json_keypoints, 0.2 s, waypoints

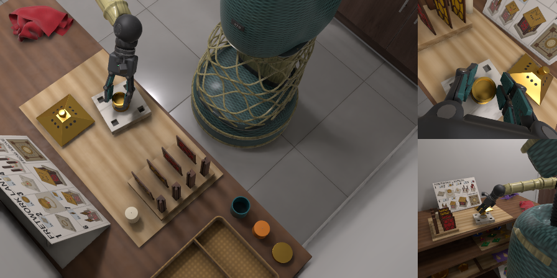R 710 -96 101, 60 29 -74, 44 -90 0, 50. Camera 1115 534 1506, -32 -21 -92, -65 76 6
{"arm": {"points": [638.1, -131.0, 190.4, 694.9, -64.3, 101.2, 725.8, -127.2, 101.3]}}

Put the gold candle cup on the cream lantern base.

{"arm": {"points": [636.5, -131.4, 179.6, 695.2, -69.9, 89.9, 721.1, -122.8, 90.0]}}
